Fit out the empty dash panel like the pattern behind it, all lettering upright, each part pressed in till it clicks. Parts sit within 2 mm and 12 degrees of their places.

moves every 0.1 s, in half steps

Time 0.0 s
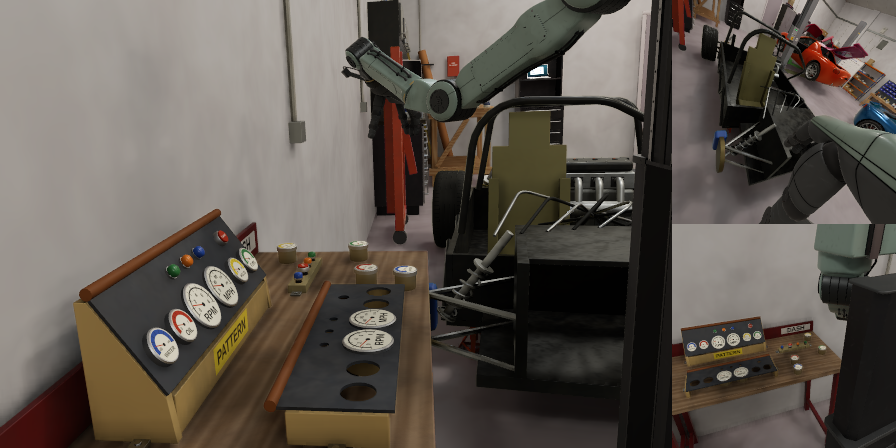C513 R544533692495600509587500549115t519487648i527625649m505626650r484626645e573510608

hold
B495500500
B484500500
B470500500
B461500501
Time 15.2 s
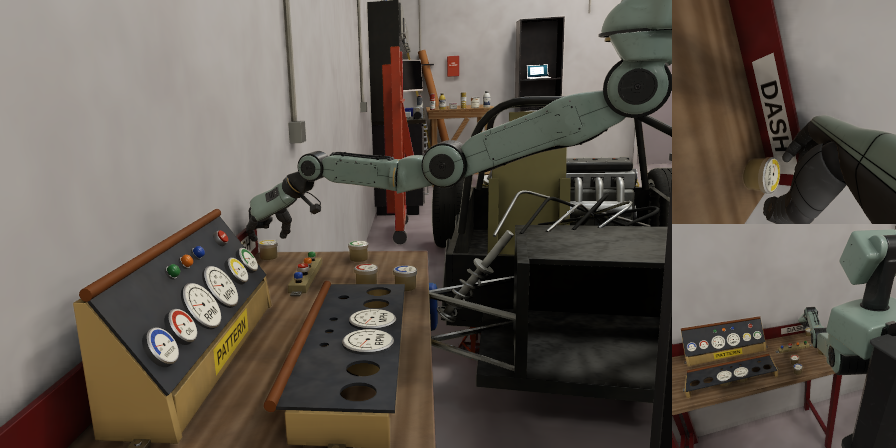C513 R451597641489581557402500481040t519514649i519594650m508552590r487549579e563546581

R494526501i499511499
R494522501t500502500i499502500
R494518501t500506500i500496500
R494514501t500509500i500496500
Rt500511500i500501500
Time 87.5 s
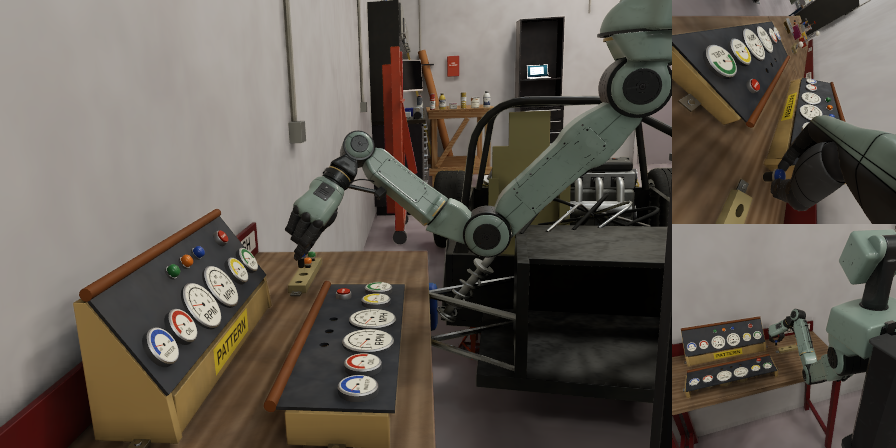C513 R479586555454587517464499407005t520539648i521572650m508554576r486552567e581582558

R526492397
R524492397500502500500
R524492397
R526494397498502498500
R526494397
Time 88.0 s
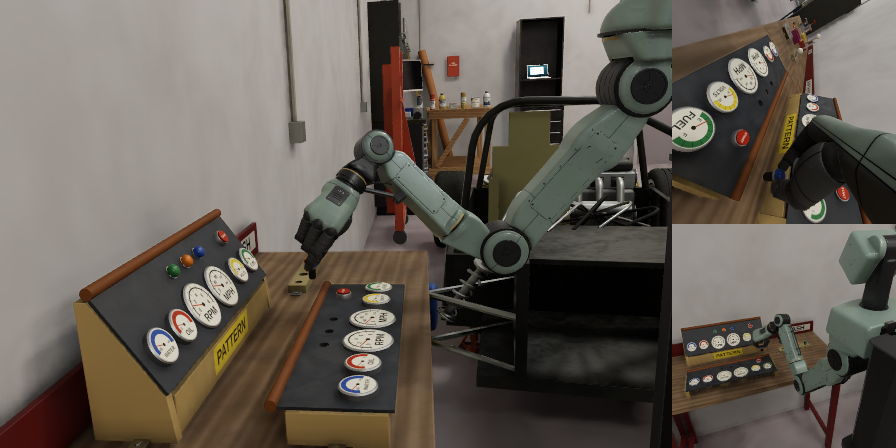C513 R486584527454587518462499408005t520539648i521572650m508554576r486552567e585587543

R524494397
R524496397498502500500
R524498399
R524500405
R519510423
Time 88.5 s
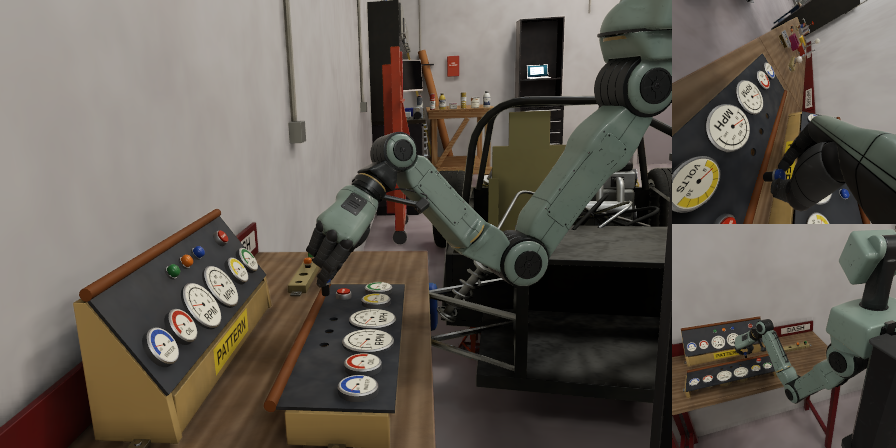C513 R493583499455587518460499408005t520539648i521572650m508554576r486552567e589589530

R515518442
R508520468
R504518489498502500500
R502512498
R500504500500500500500
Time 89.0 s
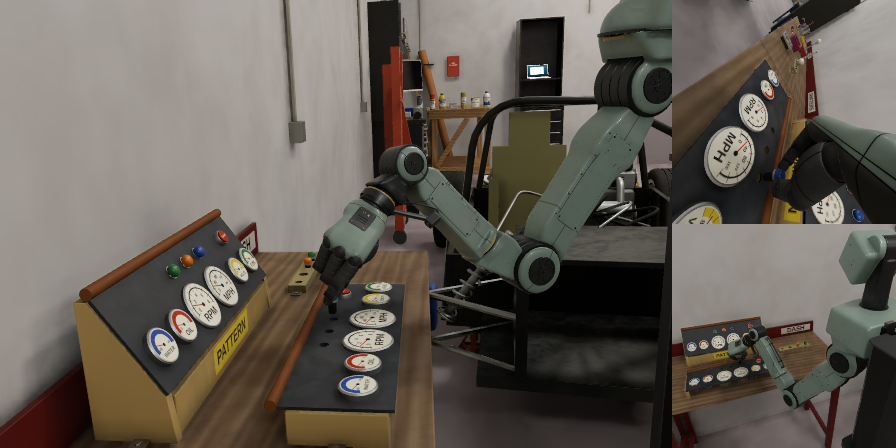C513 R495587490455587518459498409005t520539648i521572650m508554576r486552567e593591526

hold
hold
R500504502
R500508502498500498500
R500510502
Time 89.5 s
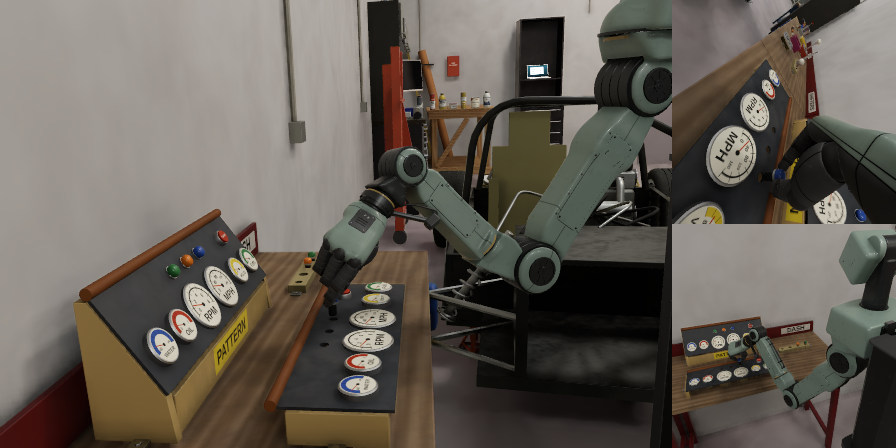C513 R495589491455588518460498409005t520539648i521572650m508554576r486552567e593591526

R500510502
R500510502
R500508500
R500506500
R500504500
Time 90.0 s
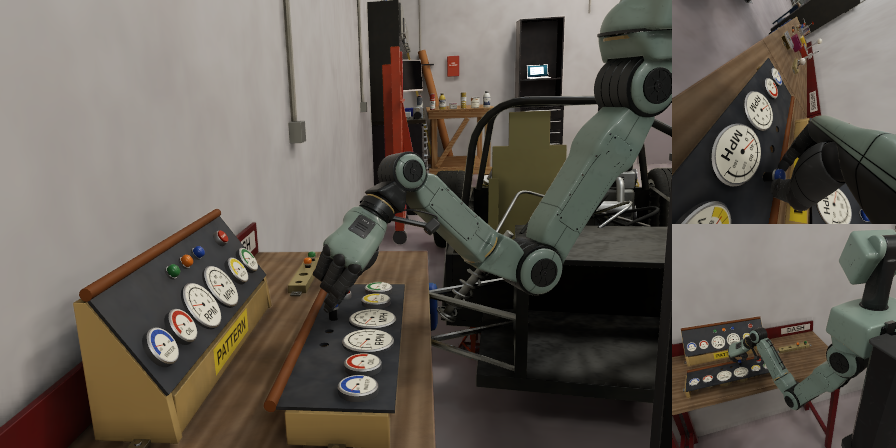C513 R495591491456588518460498409005t520539648i521572650m508554576r486552567e594592527

R500506500
R500506500
R500504500
hold
hold
R500508500
